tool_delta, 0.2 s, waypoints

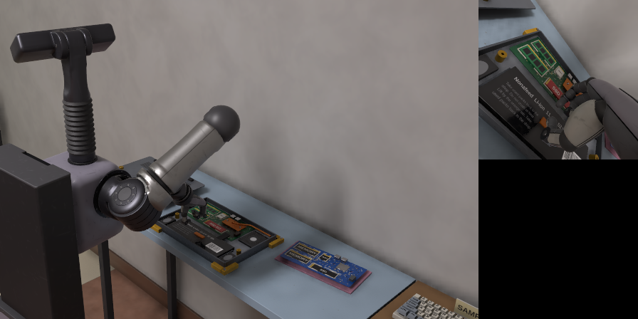R -113 931 1530, 0 100 0, 70 0 71, 10, tips 14 23 91, 15 55 92, 5 37 63, -8 33 55. Base. Camera 991, 1 43 90, 100 -3 0

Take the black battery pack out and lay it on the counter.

R501500500500500501499t500499500i500500500m500500501r500500500 B500477494
